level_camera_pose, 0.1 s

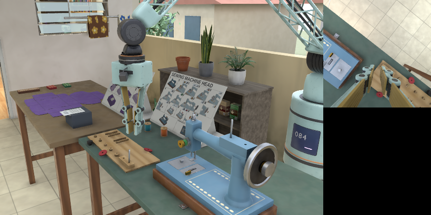R -104 418 1007, -1 100 -3, -90 0 43, 20. Base. Camera 610, 0 32 95, 100 1 0
R474604502499600497410500543020 B500500500

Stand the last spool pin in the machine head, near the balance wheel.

R471612509498600493410502543020
